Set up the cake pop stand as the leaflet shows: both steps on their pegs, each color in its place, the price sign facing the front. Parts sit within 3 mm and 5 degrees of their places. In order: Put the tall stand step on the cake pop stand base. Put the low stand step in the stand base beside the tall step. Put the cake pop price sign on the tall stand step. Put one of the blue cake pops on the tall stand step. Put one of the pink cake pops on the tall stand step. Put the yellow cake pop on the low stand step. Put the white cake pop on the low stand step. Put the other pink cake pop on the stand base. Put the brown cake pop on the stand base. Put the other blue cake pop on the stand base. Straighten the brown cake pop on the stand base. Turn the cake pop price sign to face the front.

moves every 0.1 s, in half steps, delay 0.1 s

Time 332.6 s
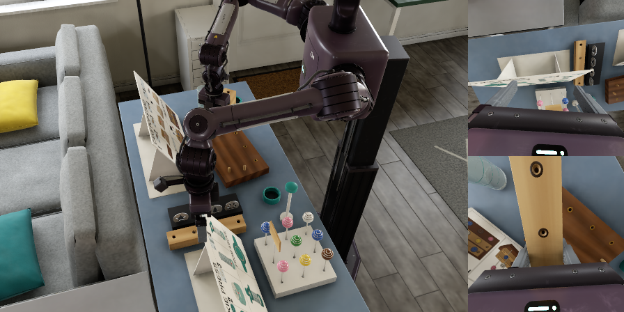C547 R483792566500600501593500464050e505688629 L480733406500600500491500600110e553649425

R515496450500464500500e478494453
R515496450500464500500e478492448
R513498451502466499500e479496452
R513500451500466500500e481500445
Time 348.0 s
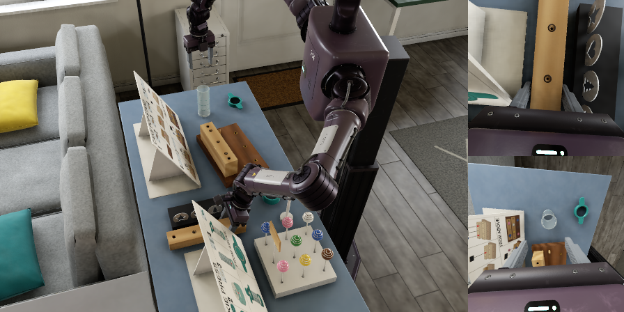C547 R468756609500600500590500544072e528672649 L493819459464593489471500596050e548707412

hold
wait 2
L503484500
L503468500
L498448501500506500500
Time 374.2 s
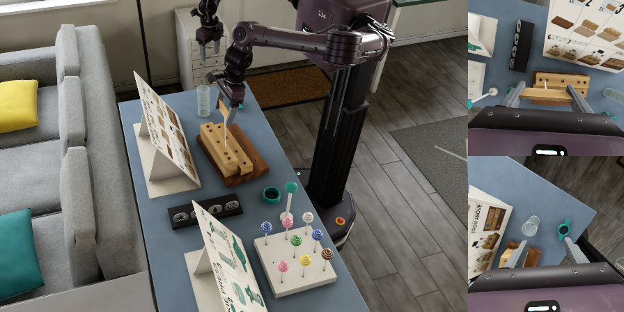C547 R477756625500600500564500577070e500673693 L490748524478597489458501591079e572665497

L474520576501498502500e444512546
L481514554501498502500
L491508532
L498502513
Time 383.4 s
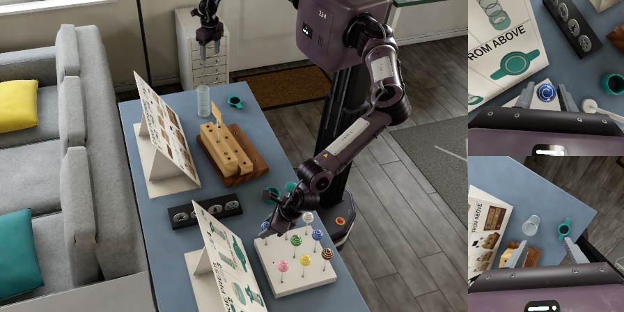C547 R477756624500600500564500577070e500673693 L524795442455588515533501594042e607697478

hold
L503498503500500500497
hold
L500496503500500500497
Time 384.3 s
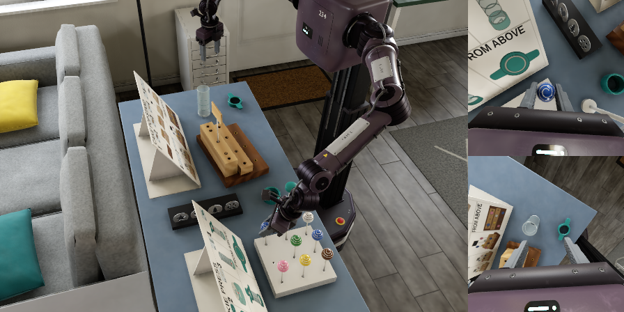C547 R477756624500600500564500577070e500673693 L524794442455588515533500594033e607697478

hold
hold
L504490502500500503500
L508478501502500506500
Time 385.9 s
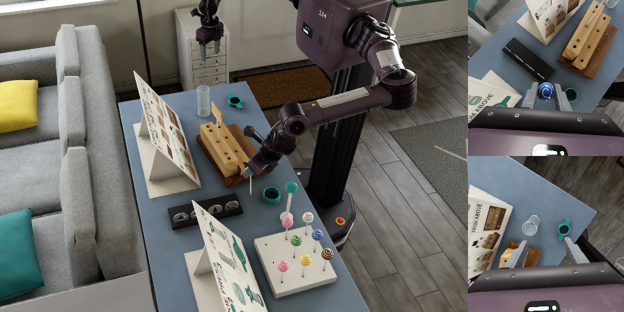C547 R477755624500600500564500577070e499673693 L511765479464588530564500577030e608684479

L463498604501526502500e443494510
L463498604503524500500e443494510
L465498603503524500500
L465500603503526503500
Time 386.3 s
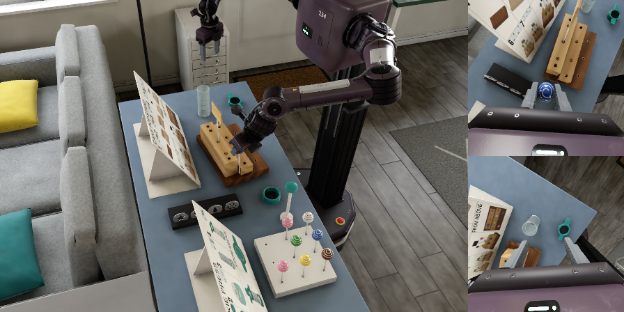C547 R477755625500600500564500577070e500673693 L502764502471588537578500563030e597682481

L465500597503524503500
L472498586501520502500
L480498562501514502500
L489498536501510502500e469498514
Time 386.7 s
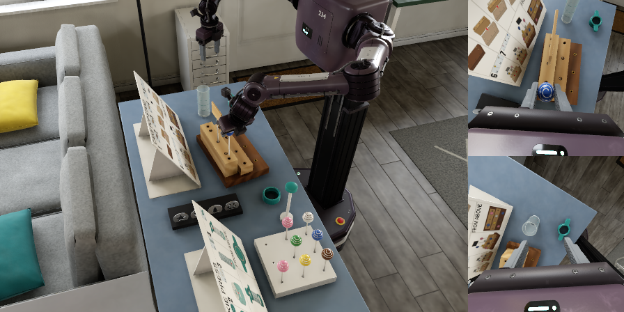C547 R477756625500600500564500577070e500673693 L495765523477587543588500548030e584682485

L498498515e482492510
Le491498505
hold
hold
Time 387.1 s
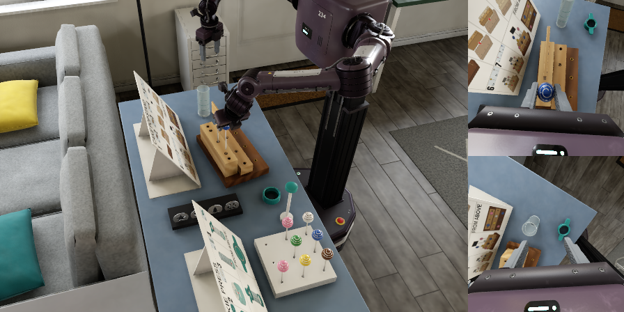C547 R477756625500600500564500577070e500673693 L493764528479587544590500544030e581681486

L503498500
hold
hold
L504498499
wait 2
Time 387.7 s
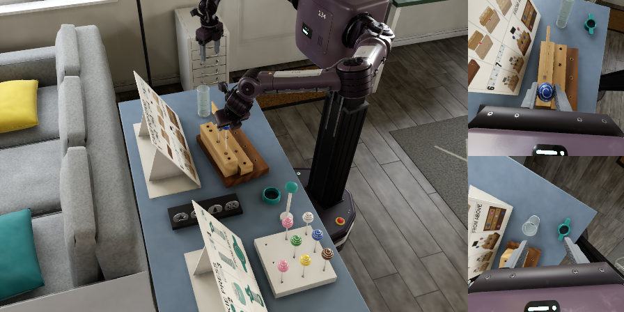C547 R477756625500600500564500577070e500673693 L493764528478587545590500544030e581681486

hold
L504508499503500500500
L503520497504500502500
L503526497
L504528499
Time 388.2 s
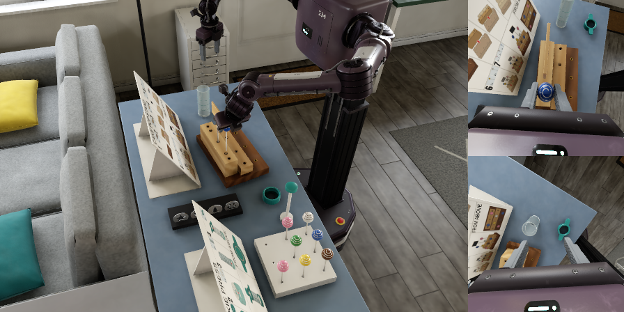C547 R477756625500600500564500577070e500673693 L493767528478586546590499544030e581683486

L504526502
L504526505
L504524505
L504520502
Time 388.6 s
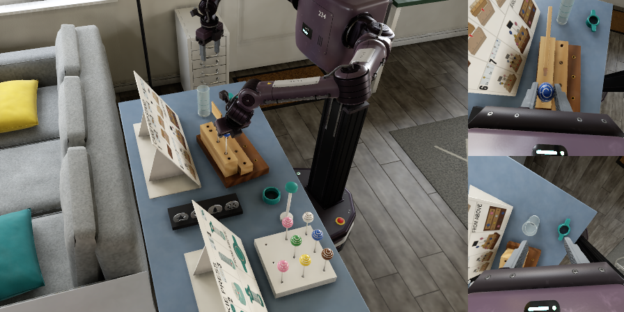C547 R477756625500600500564500577070e500673693 L493773528478586546590499544030e581686486

L504510502
hold
hold
L503500500500500500516
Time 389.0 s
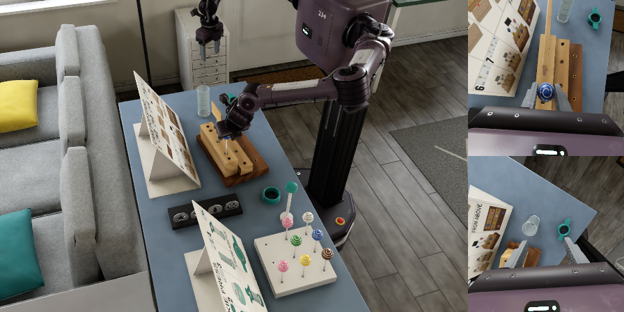C547 R477756625500600500564500577070e500673693 L493775528478586546590500544030e580688486

hold
hold
hold
hold
hold
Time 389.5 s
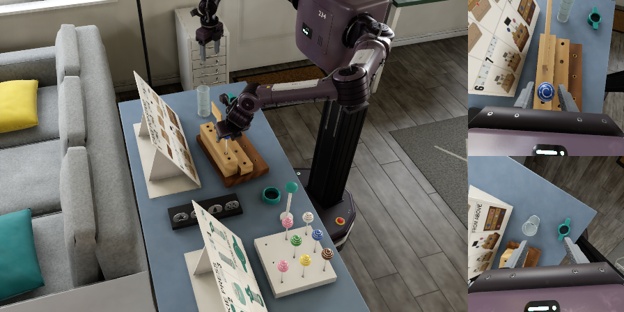C547 R477756625500600500564500577070e500673693 L493776528478586546590499544046e580688486

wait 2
L506486495
L511472485
L517456471498500501500
L527444458496500501500e530466492
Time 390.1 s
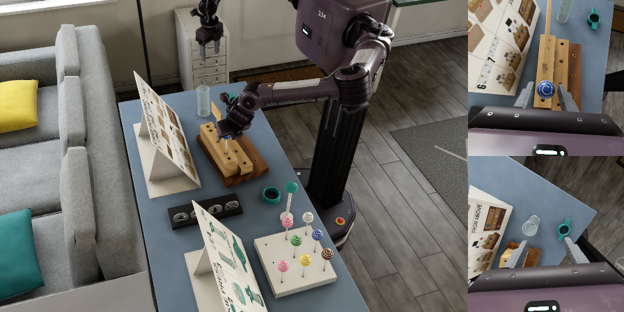C547 R477756625500600500564500577070e500673693 L494773527478586546590500544046e582686485

L542446439489500502500e546458489
L556458424481500503500
L562466416476498503500
L564470412474498504500
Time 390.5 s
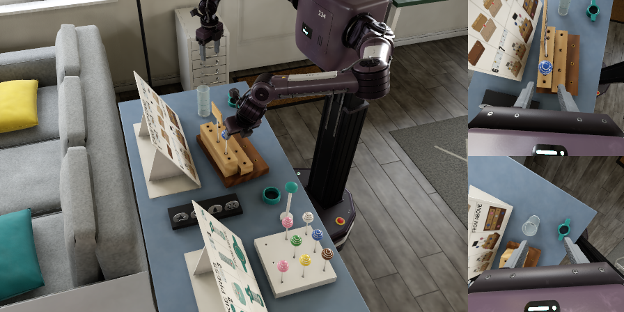C547 R477756625500600500564500577070e500673693 L502762514476589539590505544046e593679482

L563478411474500504500
L564484409476500503500
L565492411474500501500
L565498411474500501500
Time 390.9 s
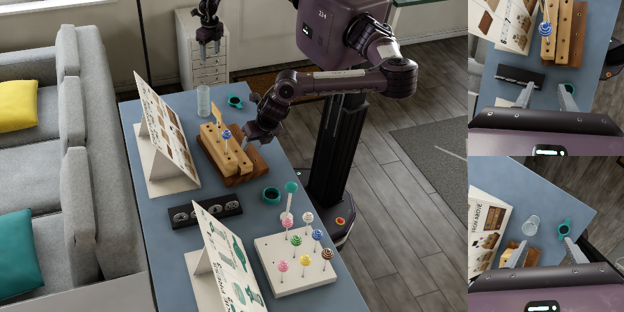C547 R477756625500600500564500577070e500673693 L516757494473594521589516543046e609677480

L565500411474500501500
L565502411474498501500
L565510411473498502500
L564524415473500502500
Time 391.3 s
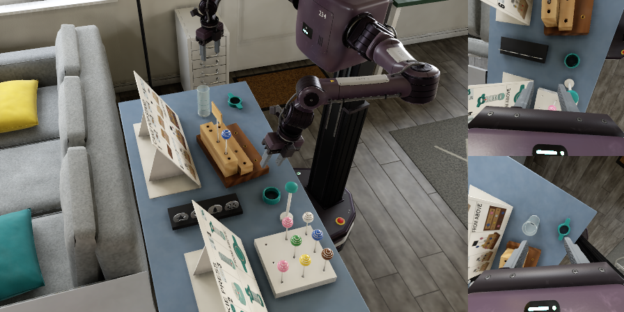C547 R477756625500600500564500577070e500673693 L530757474471596503588526539046e624681480

L555548426472500501500
L545568436472498501500
L535576448473498500500e521532503
L527574461476498500500
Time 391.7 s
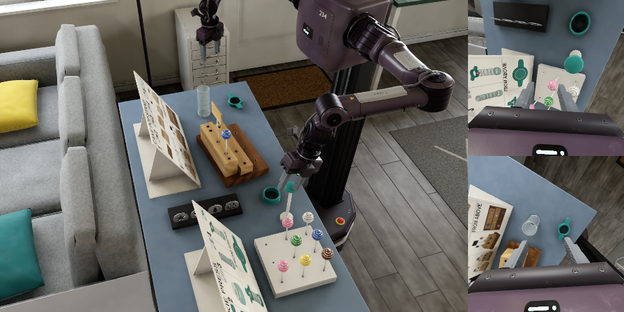C547 R477755624500600500564500577070e499673693 L542767457470594483588534533046e635689481

L519554476483498502500
L511532488490500501500
L504514499
L501504502
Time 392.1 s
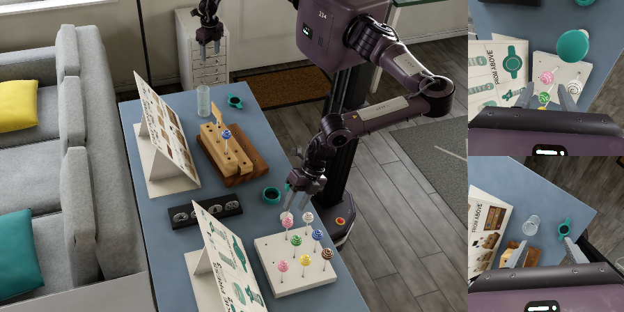C547 R477755624500600500564500577070e499673693 L546780450470591471588538529046e637693482

L500498503498500501500
hold
hold
hold
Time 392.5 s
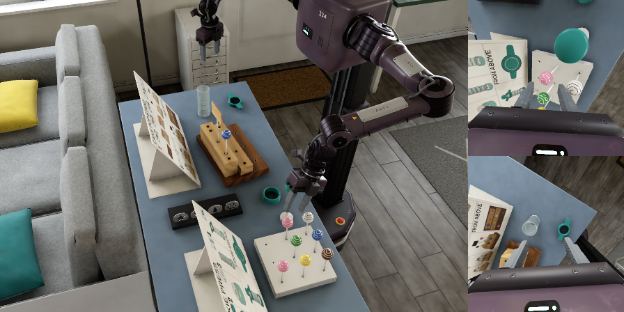C547 R477755624500600500564500577070e500673693 L546780450470591470588539529046e637693482

hold
L500498503
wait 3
L500506500
L496514498
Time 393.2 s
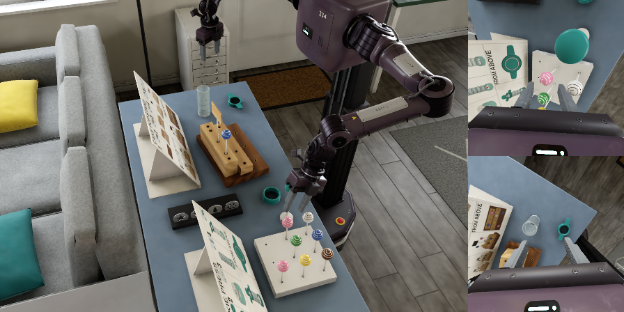C547 R477756624500600500564500577070e499673693 L546780450470591470588539529046e637693482

L492526494498500501500
L491536489
Re497496497 L489542488e468510491
L487540488
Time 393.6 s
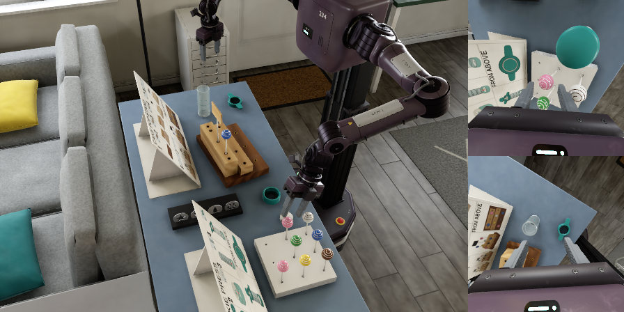C547 R477755624500600500564500577070e499673693 L544786448470590470588539529046e633693481

L491530492
L495516494
L500506500
hold
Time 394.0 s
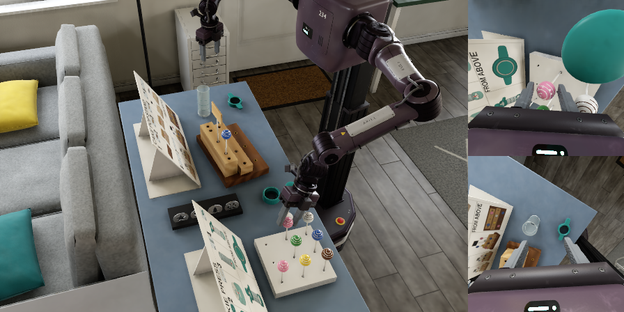C547 R477756624500600500564500577070e499673693 L542793446470590470588539528046e628694480

L503498503500500500497
L501498502500500500496
hold
L501498502500500500497
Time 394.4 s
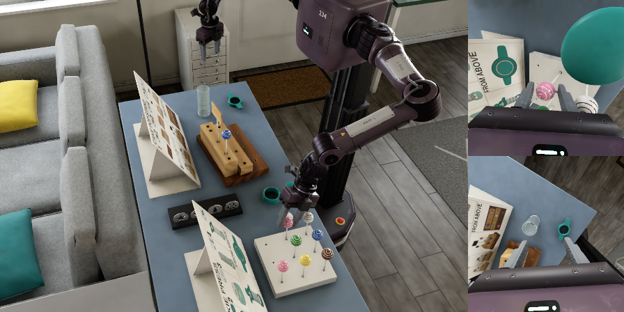C547 R477755625500600500564500577070e500673693 L542794446470590470588539529042e628694480

hold
L501498502500500500497
hold
L503498503498500501497
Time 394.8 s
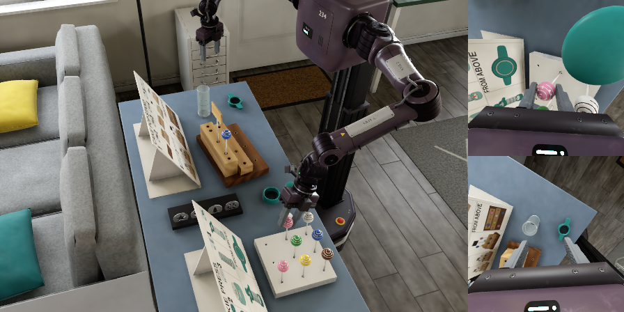C547 R477756624500600500564500577070e499673693 L542794446470590470588539529036e628694480

hold
hold
hold
hold
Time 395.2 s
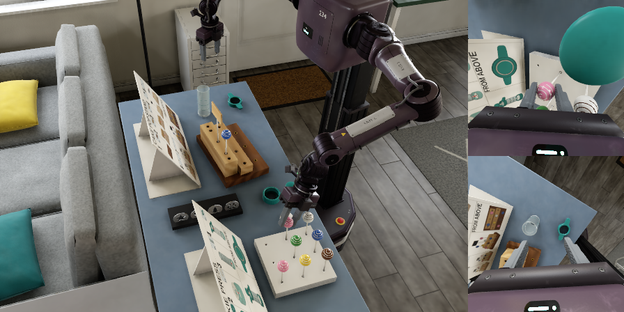C547 R477755624500600500564500577070e499673693 L542794446469590469587540528033e629694480

R503500503 L503490500503500503500
R504500505 L506480498504500505500
L504462499504500505497
L498444504501500502496
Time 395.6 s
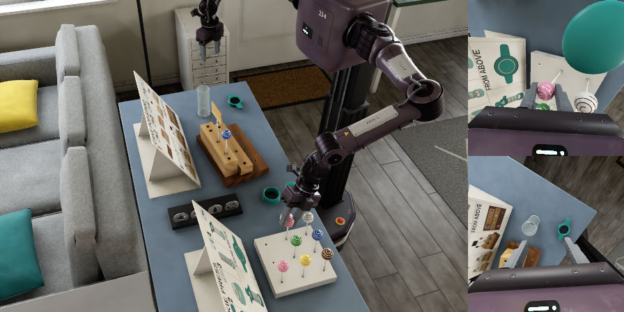C547 R477756625500600500564500576070e500673693 L543791445468590471587541529033e631694480

R501498504 L482436519500500500509
L461438534500500500497
L444440549500500500496
L439442558500500500509
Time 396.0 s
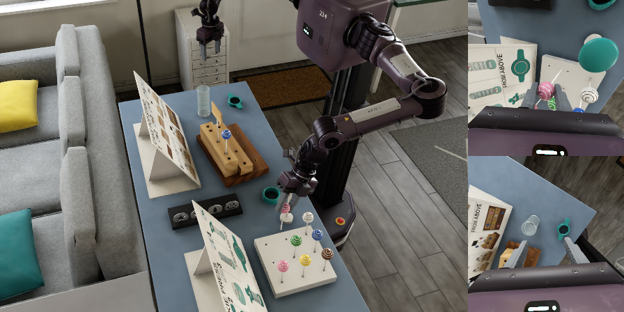C547 R477755625500600500564500577070e500673694 L537778450467590472586541529031e631693480

L442446567
L448454577499498498509e435472493
L456466586e435474496
L463476594500500500500e438480499
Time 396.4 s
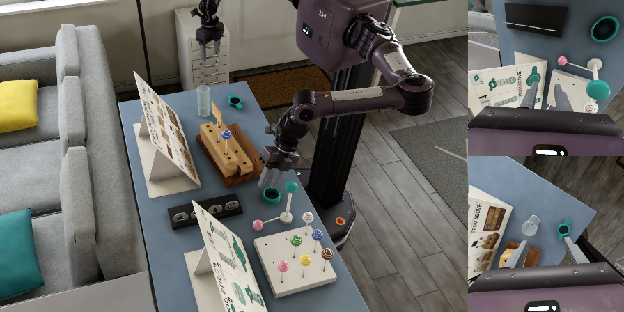C547 R477755625500600500564500577070e500673694 L524767466467590471586541530031e621688479

L469488599500500500497e438482502
L472492599500500500496
L473496600
L475496602
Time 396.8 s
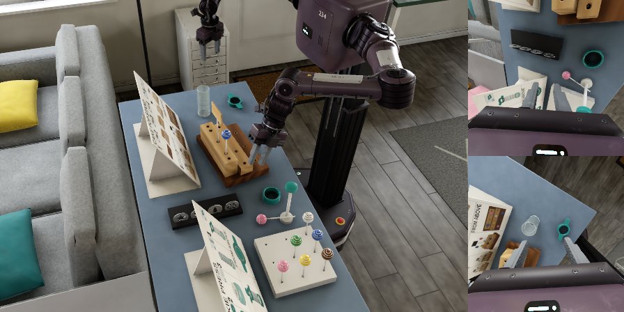C547 R477756625500600500564500577070e500673694 L517764487467590471586541530027e607684479

L480498589500500500497
L491498548
L501498513503500500497
hold
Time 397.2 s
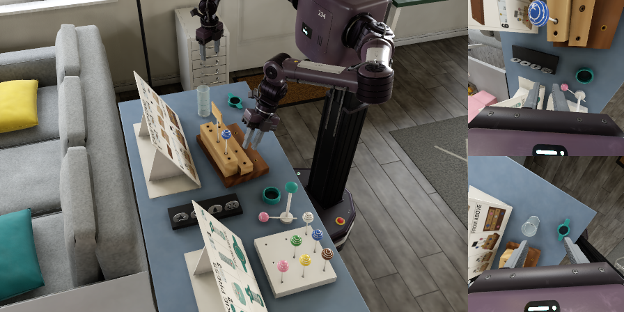C547 R477756625500600500564500577070e500673694 L513764502467590470586541530021e594682481

L505500496500502500497
hold
L501498502500500500497
L501498502
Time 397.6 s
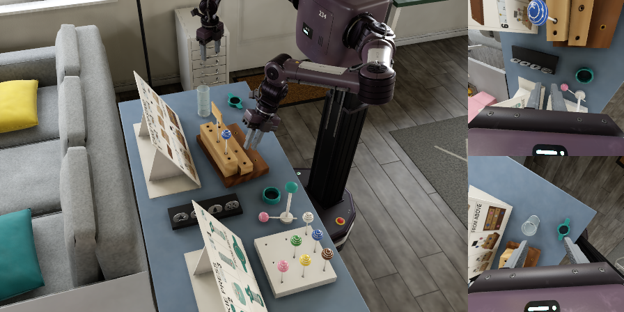C547 R477755625500600500564500577070e500673694 L513764501467590471586541530015e594682481

L501498502500500500497
L503500500
L504500499500500500497
hold
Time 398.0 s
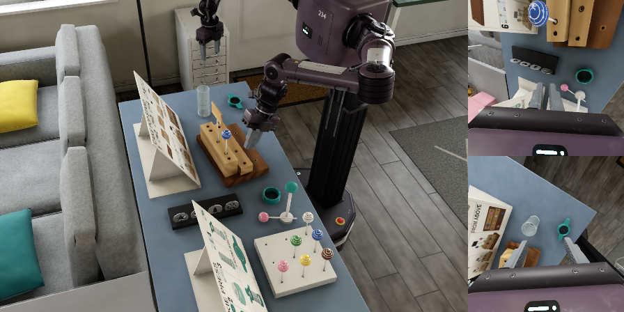C547 R477756625500600500564500577070e500673694 L513764502467590471586541530008e594682481

L503498500500500500497
hold
L501498502500500500540
L505500493500498500540
L510502481500496500540
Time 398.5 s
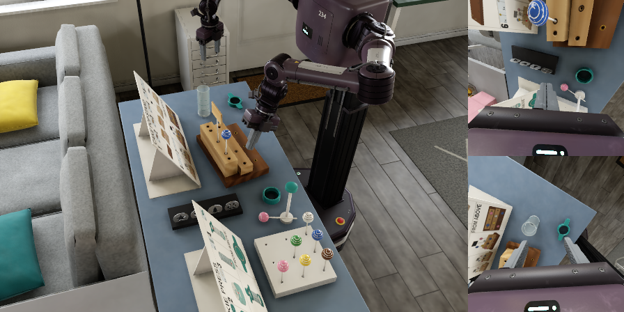C547 R477756625500600500564500577070e500673694 L513764502468590471586541530000e594682481

L514506458500494500540
L520510435500490500536
L525514417500486500500
L529516406499484498500
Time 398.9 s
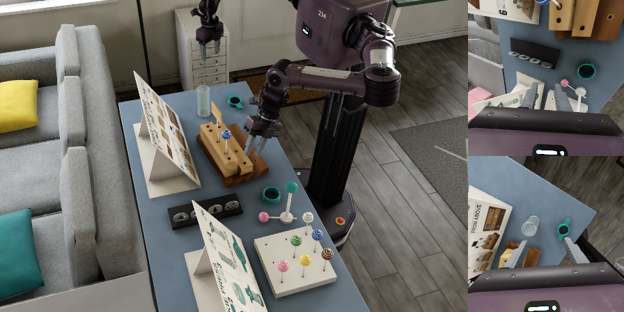C547 R477756625500600500564500577070e500673694 L515766493469590470585540534038e600684480

L529516403499484498500e536508495
L530516404500484500500e531506496
L528514404500484500500e524508497
L528516404499484498500e514512498
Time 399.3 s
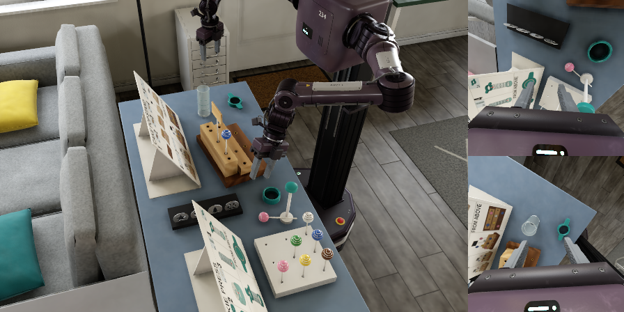C547 R477755625500600500564500577070e500673694 L521770471474590466580540544046e609687478

L529516406499484498500e510508499
L529516406497482500500
L528514404497482500500
L528514404498484501500
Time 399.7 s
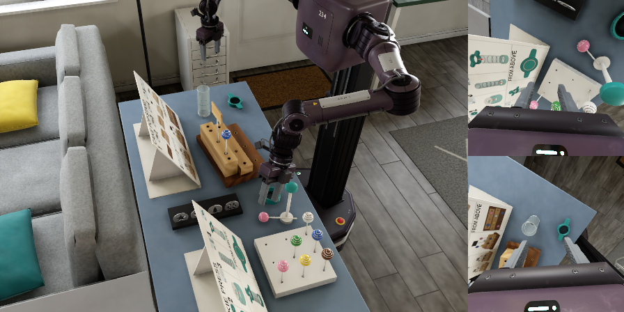C547 R477755625500600500564500577070e500673694 L527774450480590462575539554046e612688478

L529514406498484501500
L529514406497484500500
L526514411497484500500e469506501
L524512421497486500500e467504502
